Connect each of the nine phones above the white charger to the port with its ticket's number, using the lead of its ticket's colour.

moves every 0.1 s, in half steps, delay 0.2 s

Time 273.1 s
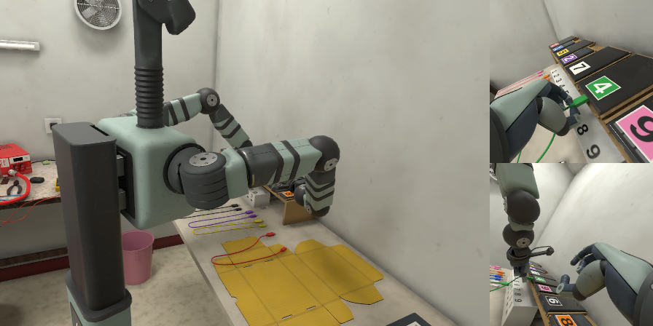C520 R543610526463550578519421559013t514521591i514558591m505536562r492534556e554561435 L520640580545587522545500411000t514468589i517457588m506464556r492465550e474548525

L536496509
L535490511
Lm500499500
L536490509t501499500
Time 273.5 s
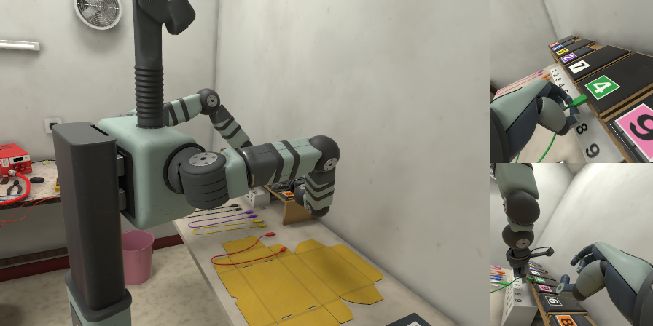C520 R543610526463550578519421559013t514521591i514558591m505536562r492534556e554561436 L520641580545587522545500411000t514467590i516457588m506464557r492465550e474549526

Lt501500500m500500501
Li500499503r500500501
Lm500500502
L526492506t501500500r500501502
L508494502
L498498499
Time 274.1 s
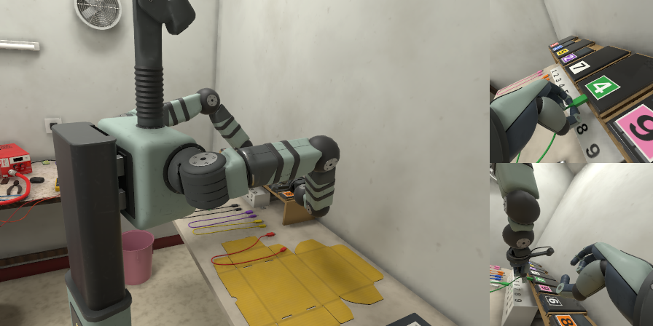C520 R543610526463550578519421559013t514521591i514558591m505536562r492534556e554561435 L520640580545587522545500411000t514467590i516457588m506463557r492465551e474548526

hold
hold
Li499499502m500500501
Lm500500502r500500501
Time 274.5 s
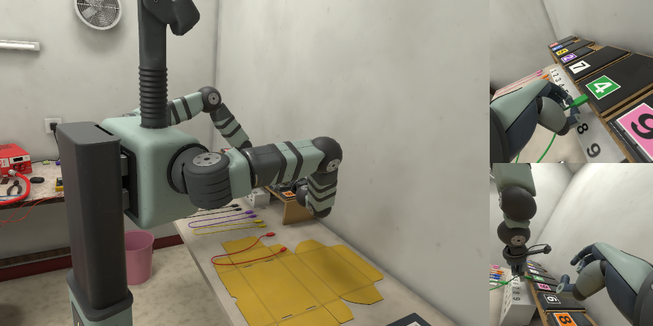C520 R545611527463550578519422559013t514521591i514558591m505536562r492534556e555561435 L520641580545586522544500410000t514468590i517456590m506463558r492466552e473546526

hold
L504492500t500500499i500499501
L506484501t500503500i499496501m499500502r500500501
L508482502t500506500i499492501r500500502
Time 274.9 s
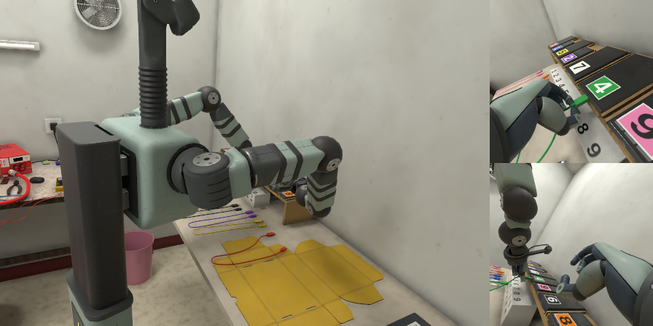C520 R545611526463550578519421559013t514521591i514558591m505536562r492534556e555561435 L520640579546586522544499410000t514468591i516455591m506463559r492466553e473546526

L512488504t500506500i499492500
L513496505i499493500m500500502
L509500504r500500501
L505498503i500499500
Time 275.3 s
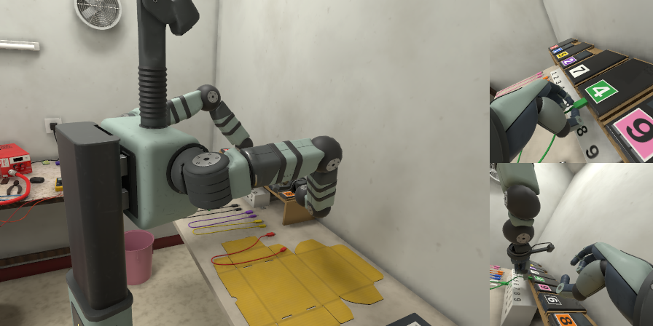C520 R544611526463550578519421559013t514521591i514558591m505536562r492534556e554561435 L521638580546586522544499410004t514473590i515448592m505463561r492466555e473545526

hold
hold
Lt500499500i500502500
Lt500495500i500505500
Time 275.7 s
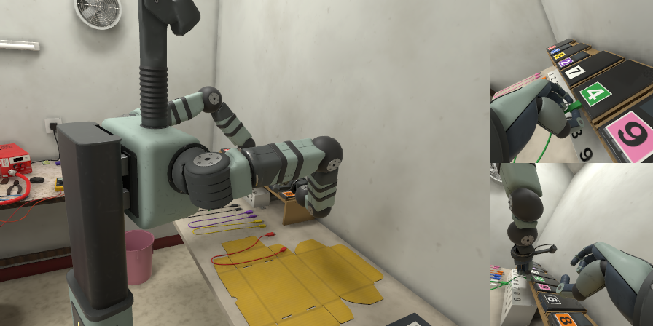C520 R545611526463550578519422559013t514521591i514558591m505536562r492534556e555561435 L523638581546586522544500410008t514475590i515445592m505463562r492466556e474546525

hold
Lt500497500i500505500
L498498499t500503500i500501500
Lt501499498i501505497m500500499r500500499
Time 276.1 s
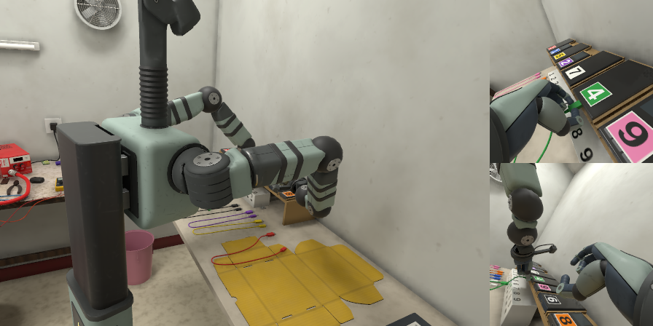C520 R544611526463550578519421559013t514521591i514558591m505536562r492534556e555561435 L523638581546586522544500410003t514472591i515449592m505463562r492466556e474546525

L498498499t501493496i502509495m500500497r500500497
Lt502489494i503512493
Lt501490495m500500497
Lt501489495i500512493m500500497r500500498
Lt501488494r500500498
Lm500500497r500500498
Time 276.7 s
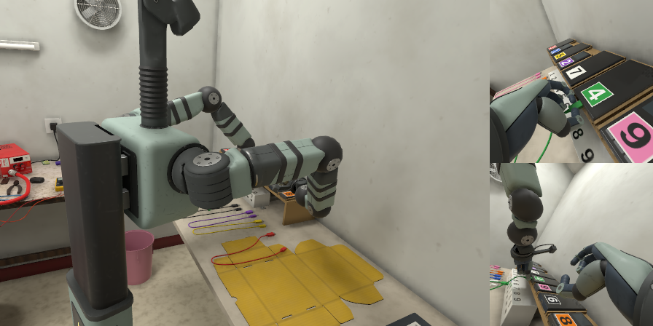C520 R544611527463550578519422559013t514521591i514558591m505536562r492534556e555561435 L522638581545586522545500411002t515472590i522451592m505463559r492466553e473546525

Lr500500498
L496500496
L494500495m500500498r500499498
L494500495
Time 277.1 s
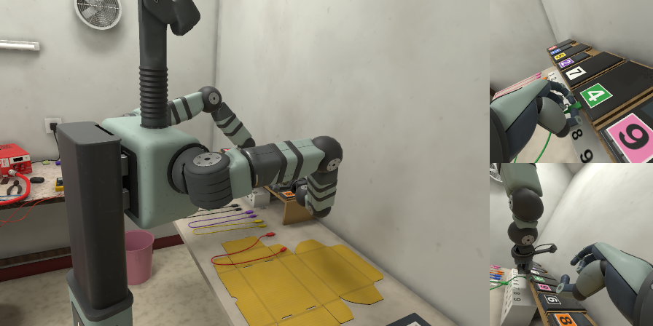C520 R545611526463550578519422559013t514521591i514558591m505536562r492534556e554561435 L523638581546586522545500411001t514471590i518451592m505463556r492466551e473546525

L492500494
Lt504489494i500513492m500499498r500499498
hold
hold
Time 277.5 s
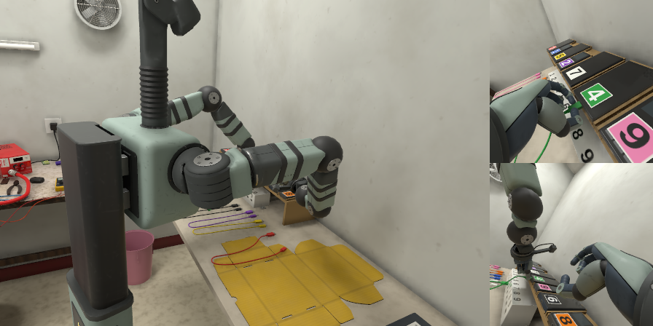C520 R545611527463550578519422559013t514521591i514558591m505536562r492534556e555561435 L522638581546586522544500410001t514471590i518451592m505463554r492465549e473546525

Li502512494
hold
hold
Lt500489494i498513491
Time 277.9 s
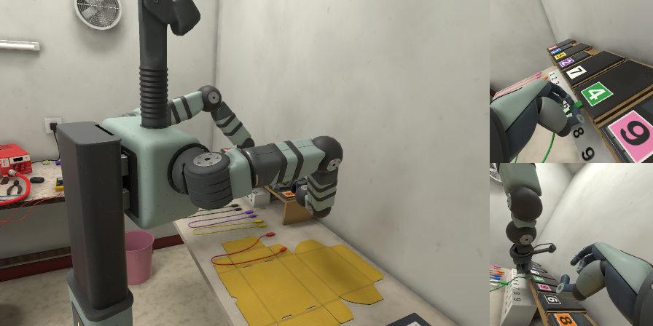C520 R545611526463550578519421559013t514521591i514558591m505536562r492534556e555560435 L522638580546586522544500410002t517471590i516451592m505462553r492464547e473546525

hold
Lt501487492i498515489
L496500496t502482489i503517488
L493500496
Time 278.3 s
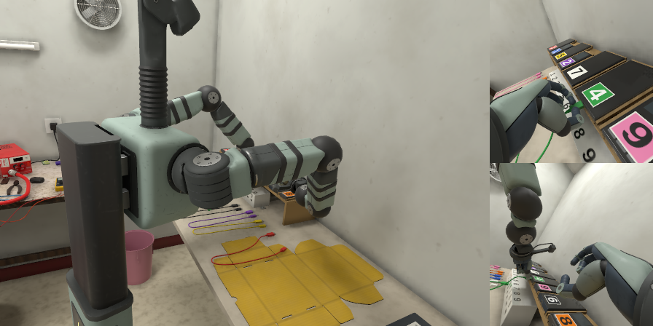C520 R545611527463550578519422559013t514521591i514558591m505536562r492534556e555561435 L522638581546586522544499410002t516471590i516451592m505462553r492464547e473546525

L493500496t502480488i504519488
L492500494
L492498494
L492500494
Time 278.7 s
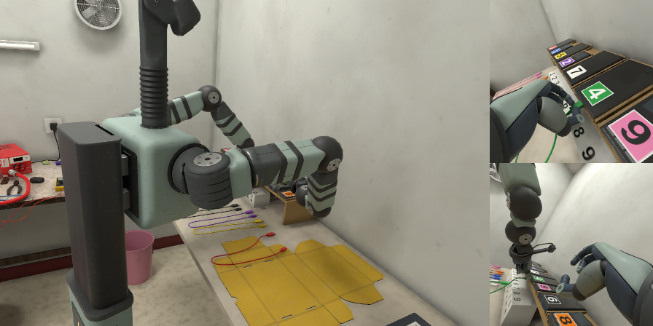C520 R545611526463550578519422559013t514521591i514558591m505536562r492534556e555561435 L522638580546586522544500410002t517471591i515452592m505462553r492464547e473545525

Lt501480486i504519486
hold
hold
L495500497t500489494i502511494
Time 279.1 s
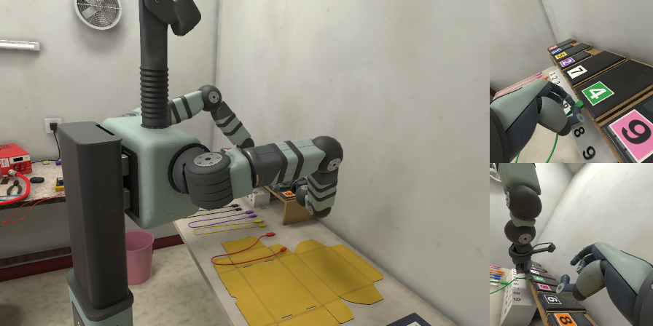C520 R545611527462550578519422559013t514521591i514558591m505536562r492534556e555560435 L522638580546586522544500410001t518471592i515452593m505462553r492464547e473545525

L496500500t500501500i500501500
L492500498499498502500i500499500
L487500495t500501500
L485502495t500501500i500498500e504500496
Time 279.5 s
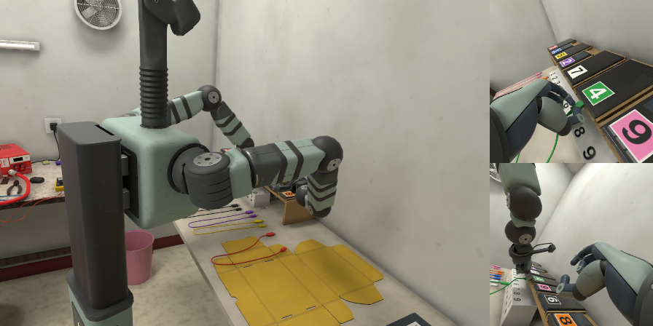C520 R544611526463550578519421559013t514521591i514558591m505536562r492534556e555560435 L521638580546586522544500410002t518472592i516452593m505462553r492464547e473545525

L487502495t500502500i500498500
L490500497502500501500t499505500i499495500
Lt498504499i499496499m500501504r500501504
Lt497501499m500502506r500502505
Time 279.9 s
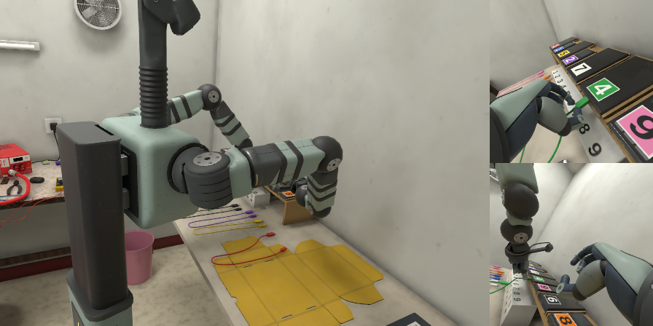C520 R545611526463550578519421559013t514521591i514558591m505536562r492534556e555561435 L519639579545587522545500411005t518473592i516450593m505462553r492464547e473544525

Lt497497499i500504499m500501509r500502508
Lt498495500i500505500
Lt499495500i500505500
Li500504500
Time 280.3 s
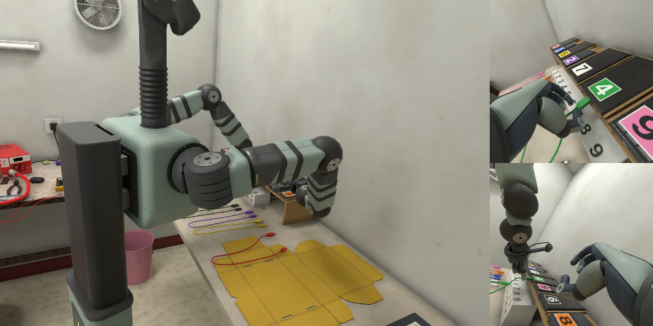C520 R545611526463550578519421559013t514521591i514558591m505536562r492534556e555561435 L519638579544587523545500411006t515475591i515448592m505464560r492467553e473544525

hold
Lt500498500
Lt500501499i500502499
Lt501498498i501504498m500500499r500500499
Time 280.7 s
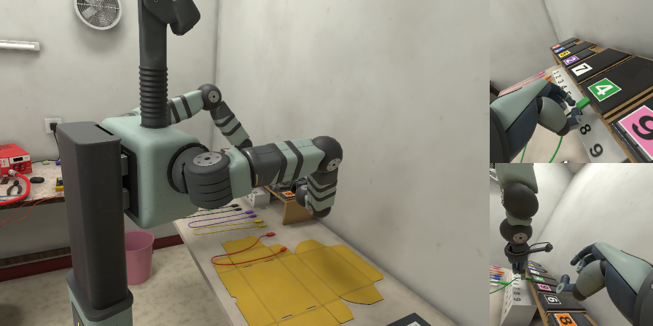C520 R545611526463550578519421559013t514521591i514558591m505536562r492534556e555561435 L519638579544587523545500411000t514471591i515452592m505464562r492467555e473544525

Lt501495497i501506497m500500497r500500497
Lt501492496i502509495
Lm500500497
Lt501494498i501506497m500500497r500500498
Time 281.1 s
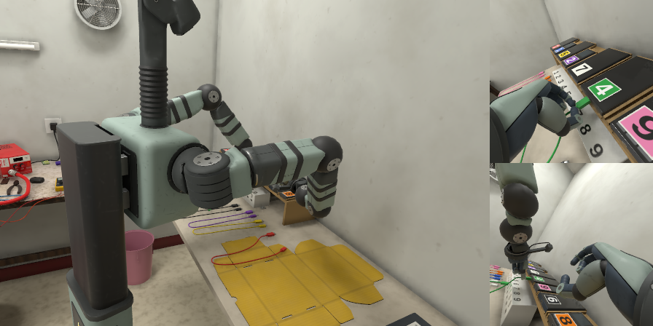C520 R545611526463550578519421559013t514521591i514558591m505536562r492534556e555561435 L519638579544587523545500411000t515469589i516455591m505464560r492466554e473544525

Lt500501502i499494503m500500504r500500503
hold
L498500499
L497504501
